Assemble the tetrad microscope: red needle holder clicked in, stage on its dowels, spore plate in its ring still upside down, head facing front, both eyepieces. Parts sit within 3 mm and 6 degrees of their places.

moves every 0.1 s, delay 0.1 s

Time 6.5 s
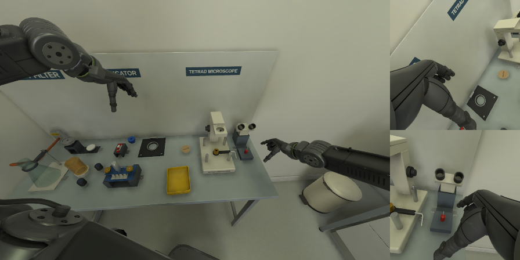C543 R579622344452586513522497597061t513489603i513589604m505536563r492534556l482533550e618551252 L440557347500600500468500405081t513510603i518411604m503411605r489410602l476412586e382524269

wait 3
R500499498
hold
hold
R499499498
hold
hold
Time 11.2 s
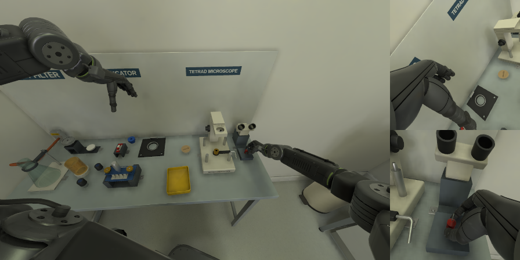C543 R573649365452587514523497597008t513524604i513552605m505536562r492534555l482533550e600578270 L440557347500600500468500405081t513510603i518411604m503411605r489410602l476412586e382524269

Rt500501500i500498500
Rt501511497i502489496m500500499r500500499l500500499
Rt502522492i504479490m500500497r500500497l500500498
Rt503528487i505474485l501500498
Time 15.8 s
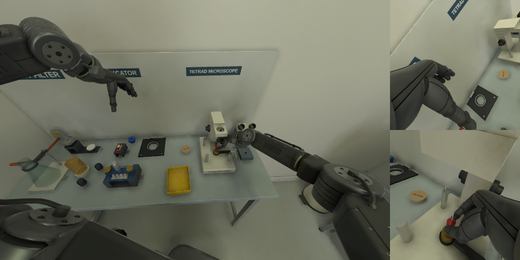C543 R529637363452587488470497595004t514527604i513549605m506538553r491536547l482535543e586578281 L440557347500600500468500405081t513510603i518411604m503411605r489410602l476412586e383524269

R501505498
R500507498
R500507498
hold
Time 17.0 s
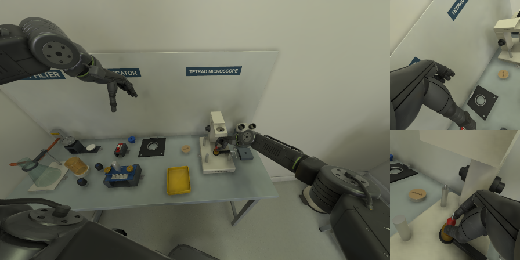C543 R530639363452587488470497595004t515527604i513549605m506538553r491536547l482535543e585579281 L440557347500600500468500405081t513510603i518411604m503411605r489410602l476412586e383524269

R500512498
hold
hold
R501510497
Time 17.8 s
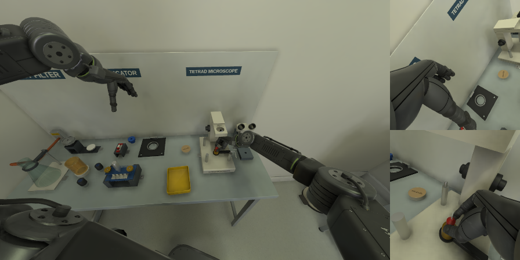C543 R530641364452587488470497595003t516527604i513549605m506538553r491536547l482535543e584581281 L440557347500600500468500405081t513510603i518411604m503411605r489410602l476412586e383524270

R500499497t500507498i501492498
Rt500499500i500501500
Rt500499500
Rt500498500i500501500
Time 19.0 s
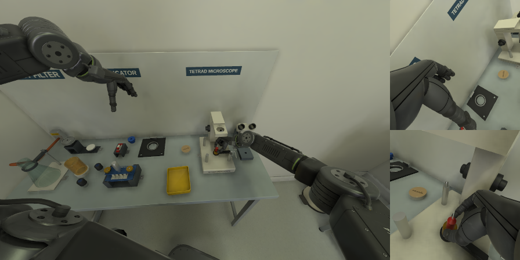C543 R529640362453587487470498595014t513521604i513558605m506537558r491534553l482533548e585580280 L440557347500600500468500405081t513510603i518411604m503411605r489410602l476412586e382524269

Rr500500502
Rm500500501
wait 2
Rm500499501 L499504501
L496515508499498499500e497514511
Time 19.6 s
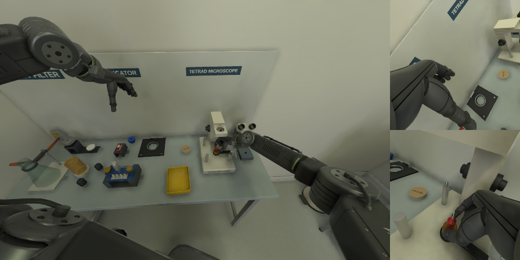C543 R529640362453587487470498595014t513521604i513558605m506538561r491534555l482533550e585580280 L440557347500600500468500405081t513510603i518411604m503411605r489410602l476412586e382524269

L491533517497496499500e494530520
Rm499500501 L486555525495494498500e493549528
L484577529494493498500e494565530
L485595526492491499500e498580529
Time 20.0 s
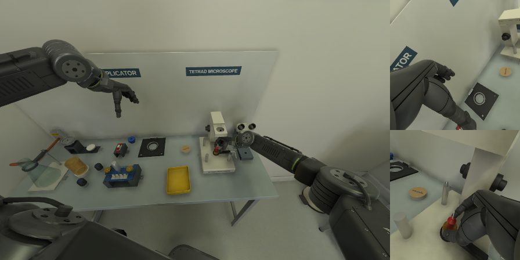C543 R529640363453587487470498595013t513521604i513558605m505537562r491534555l482533550e584580281 L436570353502600496472497404081t513510603i518411604m503411605r489410602l476412586e381532274

L490606519491489500500e504586525
L495609508490489501500e510587517
L501601498491490501500e513580507
L503584492492492502500e514567501
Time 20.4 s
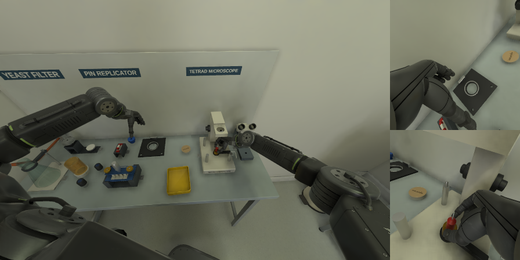C543 R530640362453587487470498595013t513521604i513558605m505537562r491534555l482533550e585580280 L433606360504599484484485402081t513510603i518411604m503410605r489410602l476412586e381560283

L504559491495495502500e512547499
L503532493497497502500e508526499
L502512496499499501500e504512500
hold
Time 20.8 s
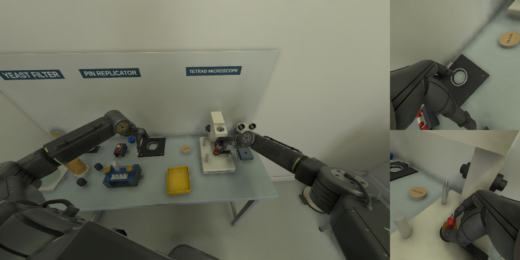C543 R530640362453587487470498595013t513521604i513558605m505537562r491534555l482533550e585580280 L434626357504598478490479403081t513510603i518411604m503410605r489410602l476412586e385578283

L500500498
hold
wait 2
Li501500500r500511501l500503502
Li502500500m501500500r500539494l501520506
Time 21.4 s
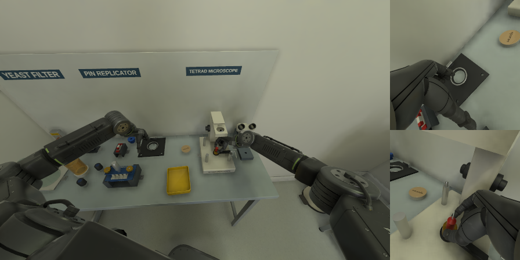C543 R529640362453587487470498595013t513521604i513558605m505537562r491534555l482533550e585580280 L434626357504598478490479403081t513510603i518411604m503410605r489410602l476412586e385578283

Lm502500500r501551474l505547495
Lr502540458l506551470
Lr502518462l504531461
Lr500503479l501507471
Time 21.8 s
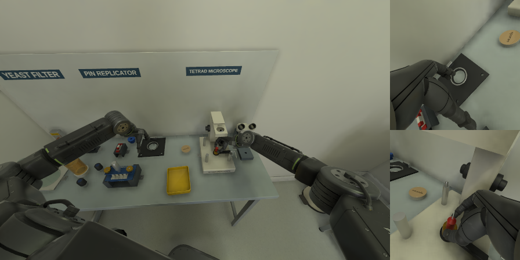C543 R529640362453587487470498595013t513521604i513558605m505537562r491534555l482533550e585580280 L434626357504598478490479403081t513510603i520411604m505410605r491463577l481460580e385578283

Lr501500493l500500490
Rt499498500i499502500 Lt500499500i500503501m500501500r500500497l500499496
R502495499 L500502500t500494501i500509501m500507500
R505489498i500501500 L499505503499499499500t500488501i500514501m500512500e504504504
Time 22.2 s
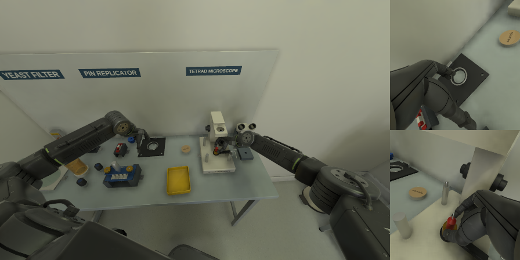C543 R529640362453587487470498595014t513521604i513558605m505537562r491534555l482533550e585580280 L434626357504598478490479403081t513510603i520412604m505411605r492466556l482468552e385578283

R512479498501501500500 L498513509497497499500t500485501i500512500m500512500e508508509
R520469498502501499500e520477496 L496521517495495499500t500487500i500510500m500512500e515516515
R533463498506504496500 L496528526492494500500t500488500i500511500m500512500e526524525
R545461497511506493500 L498532533489493502500t500487500i500511500m500512500e536525536
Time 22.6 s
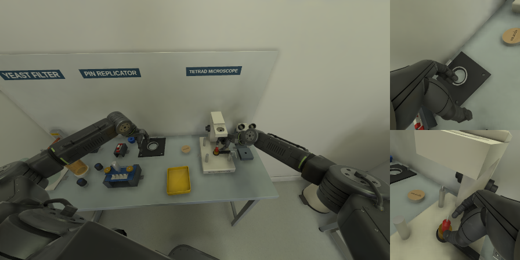C543 R533635362453587489471497596016t513519604i513559605m505537562r491534555l482533550e589576279 L433630360506597475493476403056t513495605i520427605m505425605r491466555l482467550e387581285

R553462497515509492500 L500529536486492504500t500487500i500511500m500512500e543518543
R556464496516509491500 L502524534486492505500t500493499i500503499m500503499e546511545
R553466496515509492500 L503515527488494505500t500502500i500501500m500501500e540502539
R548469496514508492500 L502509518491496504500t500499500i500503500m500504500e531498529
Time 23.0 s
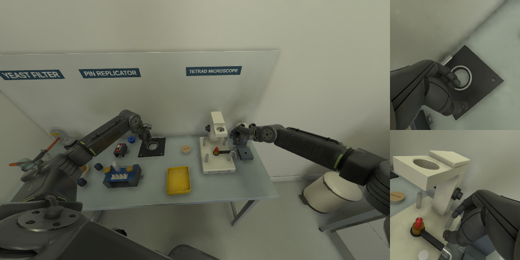C543 R550622362461592507479484597016t513519604i513559605m505537562r491534555l482533550e602562272 L432641372506592461502460408029t513481604i520440605m505438605r491466555l482467550e400588298

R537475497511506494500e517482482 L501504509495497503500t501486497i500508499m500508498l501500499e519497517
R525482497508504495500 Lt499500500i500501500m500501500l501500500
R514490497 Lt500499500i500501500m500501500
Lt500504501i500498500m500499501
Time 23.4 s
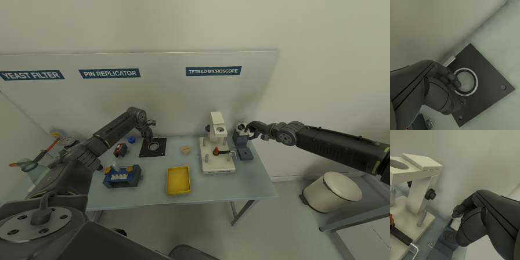C543 R564613363470593523485472595016t512519604i513559605m505537562r491534555l482533550e609554266 L433644377505588453508453412019t513475603i520444605m505443604r491466555l482467550e408587305

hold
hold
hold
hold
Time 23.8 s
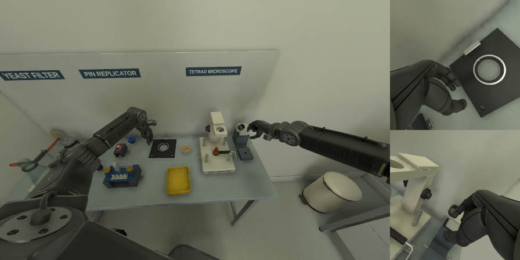C543 R566612363471593524485471595016t513519604i513559605m505537562r491534555l482533550e610554265 L433644377505588453508453412024t513479604i520442605m505442605r491466555l482467550e408587305

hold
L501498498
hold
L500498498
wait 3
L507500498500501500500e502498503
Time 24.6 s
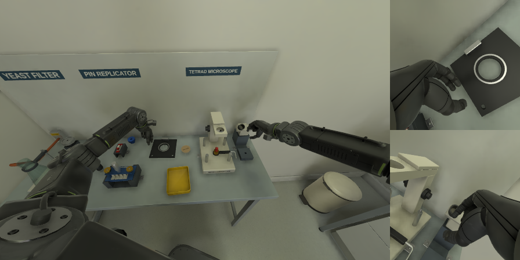C543 R566612363471593524485471595016t513519604i513559605m505537562r491534555l482533550e610554265 L433643377505588453508453412024t513479604i520442605m505442605r491466555l482467550e408587305

L515503497500502500500e504497505
L528506495500504500500e507496508
L539509494501505500500e511497510
L542512494500505500500e514496512
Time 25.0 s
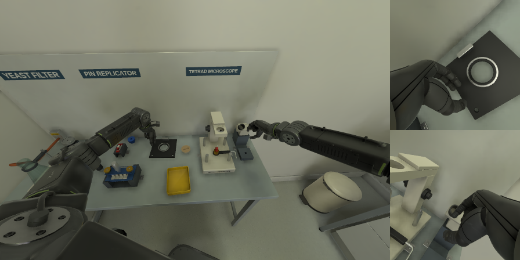C543 R566612363471593524485471595016t513519604i513559605m505537562r491534555l482533550e610554265 L439645376503588453505453412024t513479604i520442605m505442605r491466555l482467550e408586306

L538514494500505500500e515497512
L525515495e513499509
L512516496
L504514498
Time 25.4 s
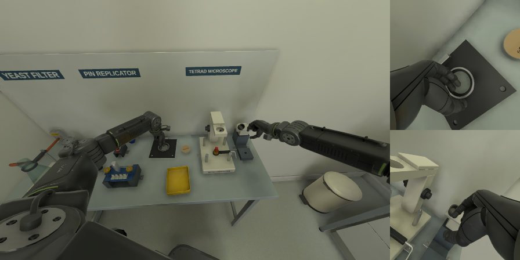C543 R566612363471593524485471595016t513519604i513559605m505537562r491534555l482533550e610554265 L450650374500588453501453412024t513479604i520442605m505442605r491466555l482467550e412585309

L501511498
L500506499
hold
hold
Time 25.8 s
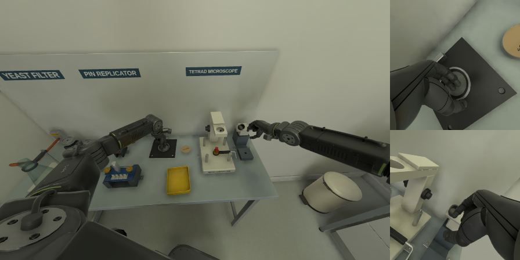C543 R566612363471593524485471595016t513519604i513559605m505537562r491534555l482533550e610554265 L451654374501588453501453412024t513479604i520442605m505442605r491466555l482467550e414586310

hold
L500499495
L500499491
L500500487
L500500483
